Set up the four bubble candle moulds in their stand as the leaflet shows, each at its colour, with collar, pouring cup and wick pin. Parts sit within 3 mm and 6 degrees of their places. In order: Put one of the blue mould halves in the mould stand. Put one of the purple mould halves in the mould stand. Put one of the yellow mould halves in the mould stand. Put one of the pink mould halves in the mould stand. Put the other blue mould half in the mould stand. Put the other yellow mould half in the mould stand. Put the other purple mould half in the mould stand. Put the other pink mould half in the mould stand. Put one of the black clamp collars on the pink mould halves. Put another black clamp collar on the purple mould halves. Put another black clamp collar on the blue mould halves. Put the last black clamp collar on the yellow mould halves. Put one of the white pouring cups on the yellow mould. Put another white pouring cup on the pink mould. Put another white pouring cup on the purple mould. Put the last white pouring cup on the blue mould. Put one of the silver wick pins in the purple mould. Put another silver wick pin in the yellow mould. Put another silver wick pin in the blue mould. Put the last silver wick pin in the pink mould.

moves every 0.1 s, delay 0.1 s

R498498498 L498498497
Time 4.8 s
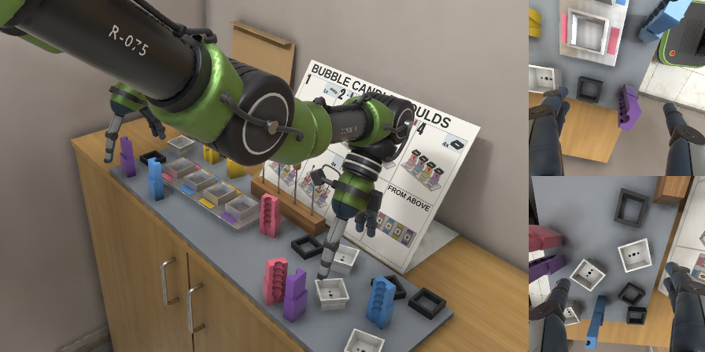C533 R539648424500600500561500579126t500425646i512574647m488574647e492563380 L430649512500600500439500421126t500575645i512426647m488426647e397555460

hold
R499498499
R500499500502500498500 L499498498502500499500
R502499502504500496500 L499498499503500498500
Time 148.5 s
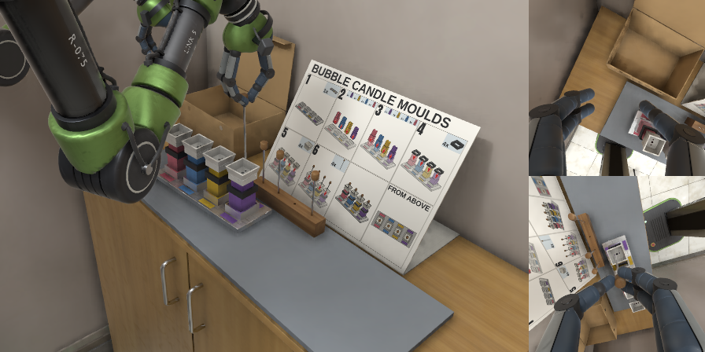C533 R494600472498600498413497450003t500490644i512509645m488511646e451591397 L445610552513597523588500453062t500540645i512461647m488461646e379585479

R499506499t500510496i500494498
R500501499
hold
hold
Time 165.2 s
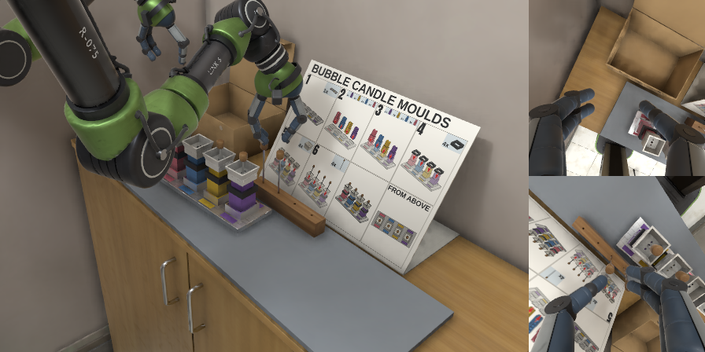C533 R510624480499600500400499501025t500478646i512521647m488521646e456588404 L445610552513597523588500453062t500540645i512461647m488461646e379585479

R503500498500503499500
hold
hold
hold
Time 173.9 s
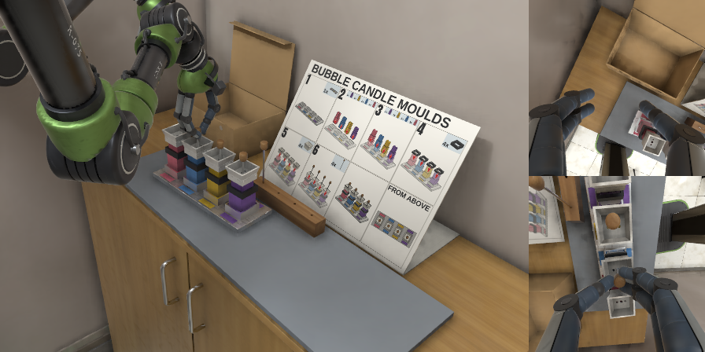C533 R468630497497600494429494429004t500489644i512511646m488509646e445589404 L445610552513597523588500453062t500540645i512461647m488461646e379585479

R500494499t500497500i500503500m500503500
R501488499500501500500t500496500i500504500m500504500
R505479497500504500500t500491500i500509500m500510500
R513473496500509500500i500507500
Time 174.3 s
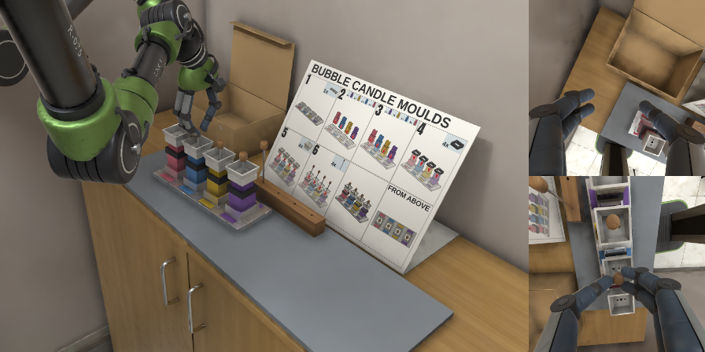C533 R469628498497600494429494430012t500485645i512515646m488513646e445589404 L445610552513597523588500453062t500540645i512461647m488461646e379585479

R528476493501519499500t500495501
R545484489502531499500t500498501
R561492485503542498500
R569498483503548497500
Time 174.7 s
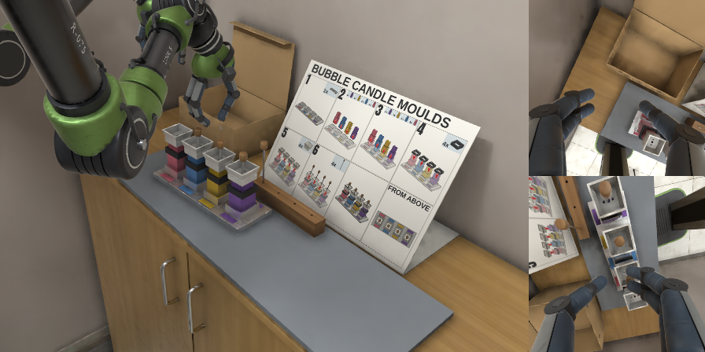C533 R479621495497600496414495449025t500478645i512521646m488521646e447588406 L445610552513597523588500453062t500540645i512461647m488461646e379585479

R567506484502546497500
R557512486501539497500
R540513490500528497500
R523508494500517498500
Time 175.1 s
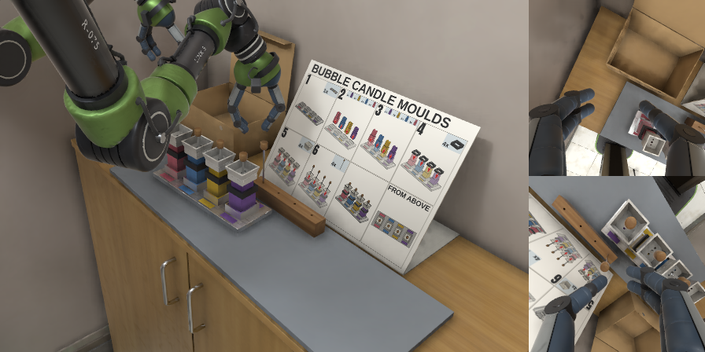C533 R500623490498600500400498498026t500478646i512521646m488521646e453586410 L445610552513597523588500453062t500540645i512461647m488461646e379585479

R510504496
hold
hold
hold
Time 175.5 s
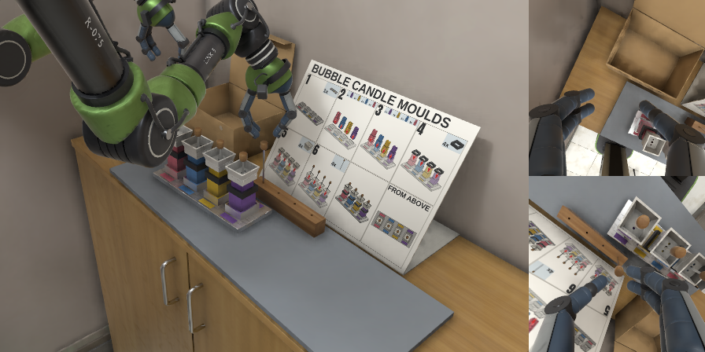C533 R504625489499600500400499508026t500478646i512521646m488521646e456585411 L445610552513597523588500453062t500540645i512461647m488461646e379585479

hold
hold
R500499499
R500499500
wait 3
R499501499t500502500i500498501m500498501
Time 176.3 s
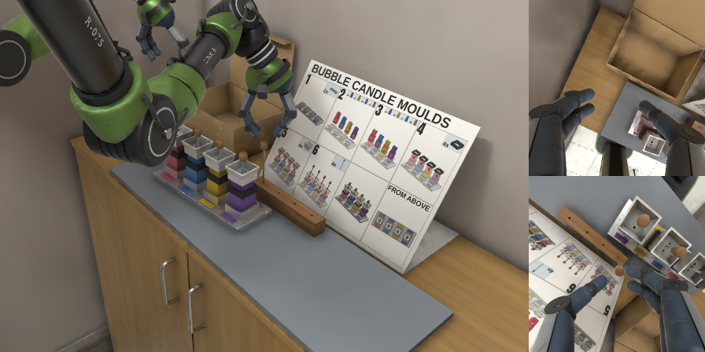C533 R504625489500600500400500508026t500478646i512521646m488521646e456585411 L445610552513597523588500453062t500540645i512461647m488461646e379585479

R499503499501500499500t500505498i500497499m500497499
R499508498t500502500i500498500m500498500
R499513498t500506498i500496499m500496499
R499516498500500500500t500499501i500501501m500501501
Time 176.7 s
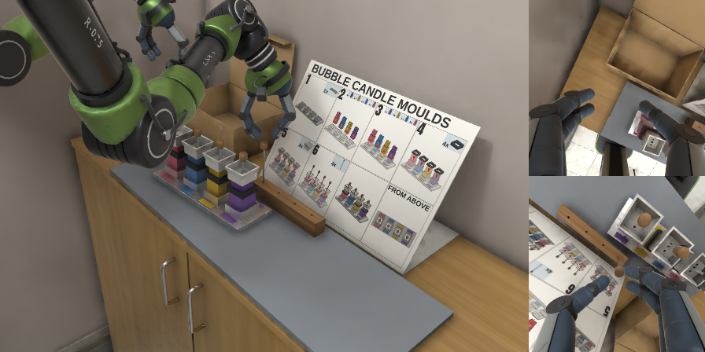C533 R504627489500600500400500508020t500481645i512519646m488519646e455585411 L445610552513597523588500453062t500540645i512461647m488461646e379585479

R499517499i500500501m500500501
R500513499i500501501
R500509499
hold
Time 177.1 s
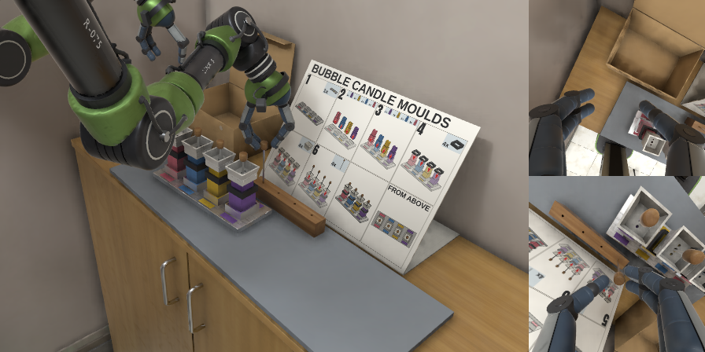C533 R504632489500600500400500508021t500481646i512519647m488519647e455585410 L445610552513597523588500453062t500540645i512461647m488461646e379585479

hold
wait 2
Rt500505500i500494500m500494500
hold
Rt500505500i500494500m500494500
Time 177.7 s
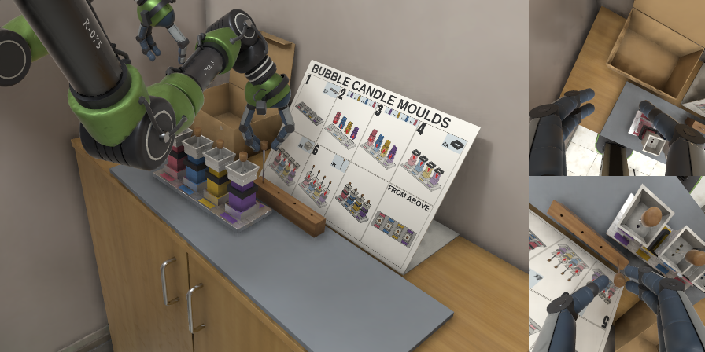C533 R504633489500600500400500508020t500481646i512518647m488518647e455585410 L445610552513597523588500453062t500540645i512461647m488461646e379585479

Ri500498500m500498500
Rt500507497i500494498m500494498
Rt500503500i500498500m500497500
R499497498t500505498i500495498m500495498
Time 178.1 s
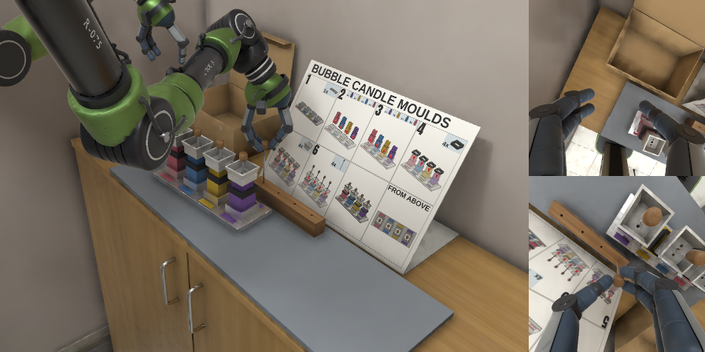C533 R504633489500600500400500508009t500486645i512512647m488513647e455585410 L445610552513597523588500453062t500540645i512461647m488461646e379585479

R499492498t500510496i500491497m500491497
R499480499t500514493i500488495m500489495
R499466499t500512495i500490496m500491496
R494457502500496500500
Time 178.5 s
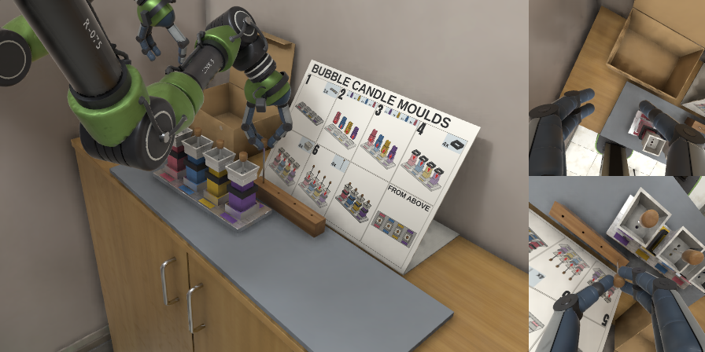C533 R504631489500600500400500508004t500489644i512510646m488510646e455585410 L445610552513597523588500453062t500540645i512461647m488461646e379585479

R485457505500490500500t500510496i500492497
R471461510500481501500
R456464516500471501500m500492497
R443465521499462501500t500509496
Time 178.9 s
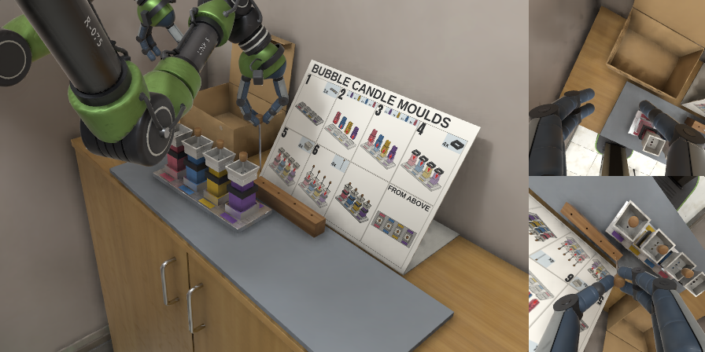C533 R500617491500600501400500498004t500489644i512510646m488510646e454585412 L445610552513597523588500453062t500540645i512461647m488461646e379585479

R434465525499456501500
R430464526499454502500
R429463526499453502500
R434467524499456502500
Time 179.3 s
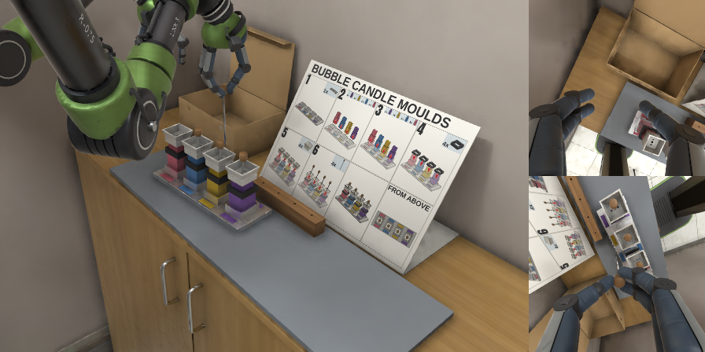C533 R480605500499600499412499453004t500489644i512510646m488510646e449584414 L445610552513597523588500453062t500540645i512461647m488461646e379585479

R443474521500462502500t500509497
R457489516500471501500
R473508510500481501500
R486520504500490501500
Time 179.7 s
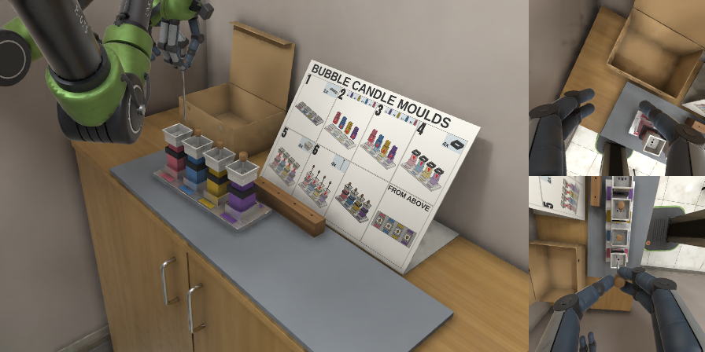C533 R460596508499600497442497418004t500489645i512510646m488510646e444582419 L445610552513597523588500453062t500540645i512461647m488461646e379585479

R495522500t500508496i500493497m500493497
R499515498t500507497
R500508498i500494498m500494498
hold
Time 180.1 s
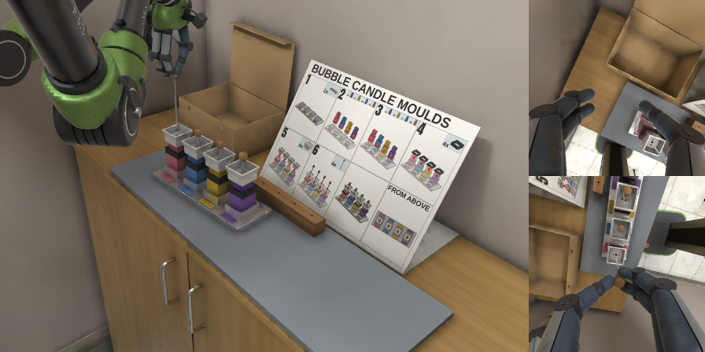C533 R456602510498600497450496414004t500489644i512510646m488510646e443583418 L445610552513597523588500453062t500540645i512461647m488461646e379585479

Ri500493497
Rm500493497
hold
hold
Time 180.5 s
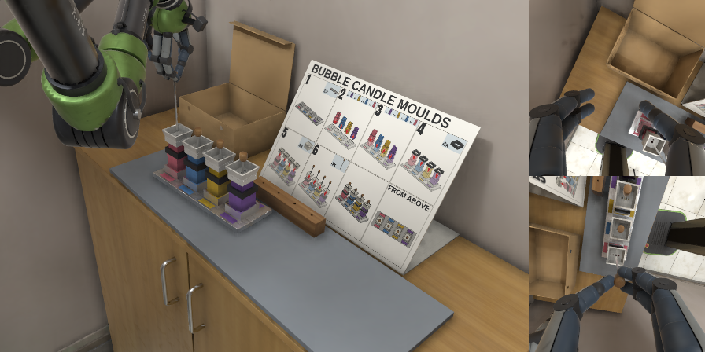C533 R456603510498600497450496414004t500489644i512510646m488511646e443583417 L445610552513597523588500453062t500540645i512461647m488461646e379585479

R500500499499500500500
R499501500499500499500
R499504500499500499500
R499506499
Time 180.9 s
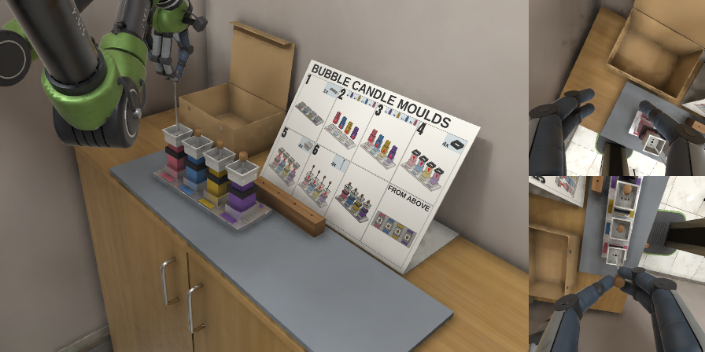C533 R456604510498600496450496414004t500489644i512510646m488510646e443583418 L445610552513597523588500453062t500540645i512461647m488461646e379585479

R500508498
R500509498
R500507498
R500504499
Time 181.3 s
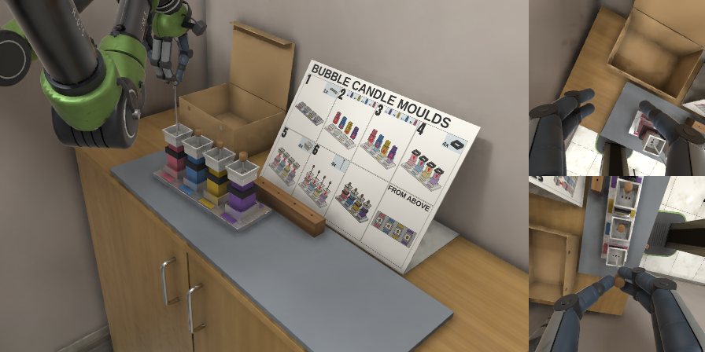C533 R456606510499600495450495414004t500489644i512510646m488510646e443583417 L445610552513597523588500453062t500540645i512461647m488461646e379585479

R500502499
hold
hold
hold
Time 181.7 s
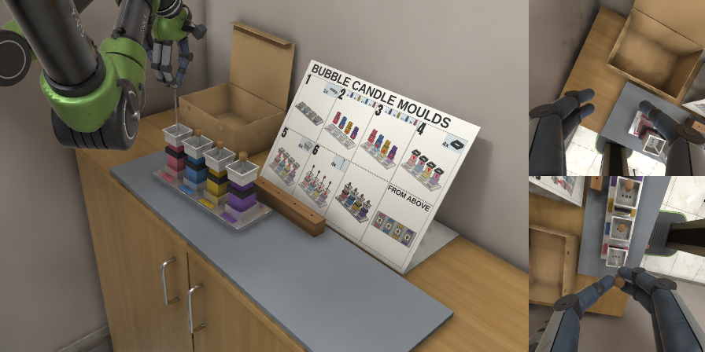C533 R456608510499600495450495414004t500489644i512510646m488510646e443583417 L445610552513597523588500453062t500540645i512461647m488461646e379585479

hold
hold
hold
R500499497
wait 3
R501502499
R501507499
R501518499
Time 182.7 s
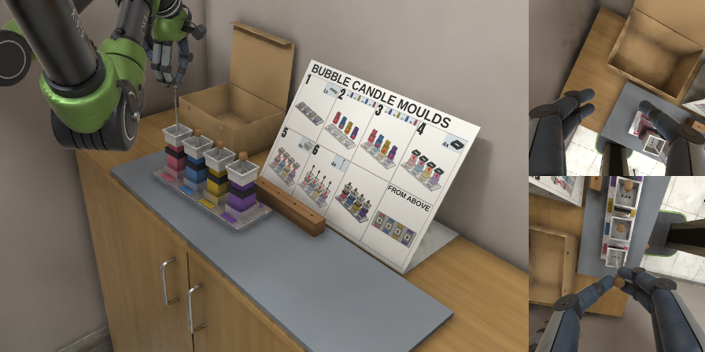C533 R456608510499600495450496414004t500489644i512510646m488510646e443583416 L445610552513597523588500453062t500540645i512461647m488461646e379585479

R500527498
R500534498
R500536498
R500537498
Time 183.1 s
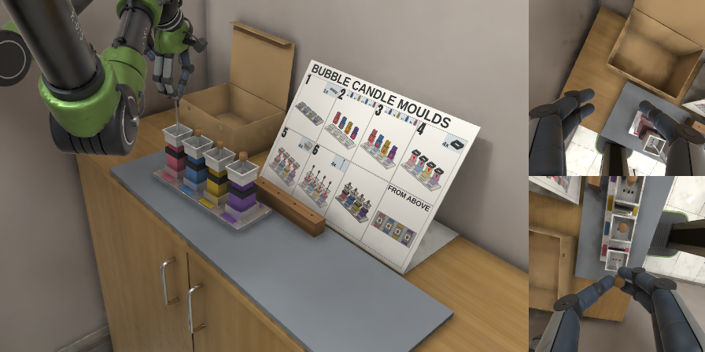C533 R456616510499600495450495414004t500489644i512510646m488510646e443584414 L445610552513597523588500453062t500540645i512461647m488461646e379585479

R500534499
R500527498
R500519498
hold
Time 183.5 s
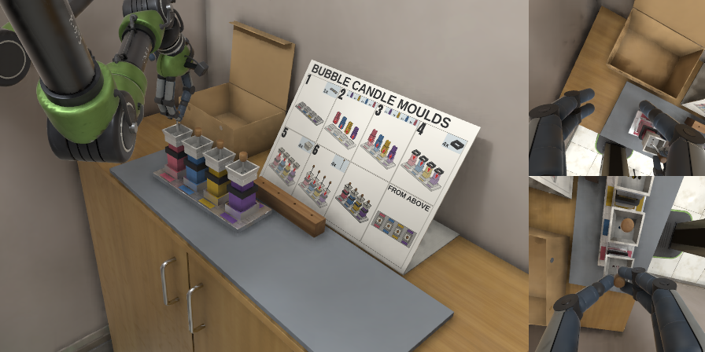C533 R456628510499600495450495414004t500489644i512510646m488510646e442586412 L445610552513597523588500453062t500540645i512461647m488461646e379585479

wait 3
Rt500504499i500497499m500496499
R500499499t500501500i500499500m500499500
Rt500498500i500502500m500502500
R500498499t500497500i500503500m500503500
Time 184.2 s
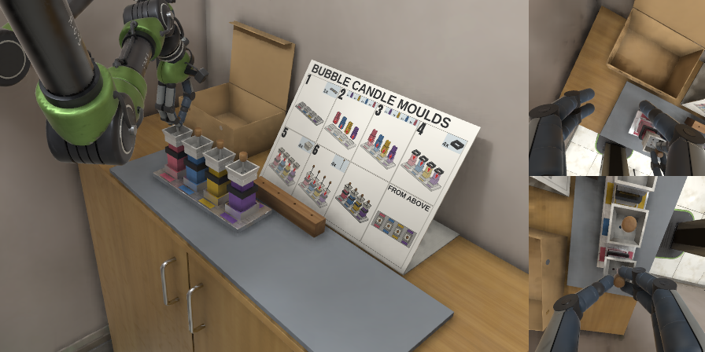C533 R456630510499600496450496414005t500488645i512511647m488511647e442586411 L445610552513597523588500453062t500540645i512461647m488461646e379585479

R500494498t500496500i500504500m500504500
R501487498t500492500i500508500m500508500
R503477493501501500500
R508470487502503500500
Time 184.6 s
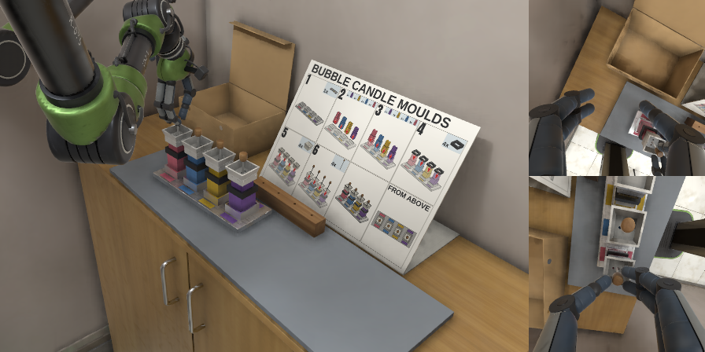C533 R456628510499600495450496414017t500482645i512516646m488516647e442586411 L445610552513597523588500453062t500540645i512461647m488461646e379585479

R517472472503506499500i500503500
R527478457505510499500
R537483442506513499500
R542484433508515499500
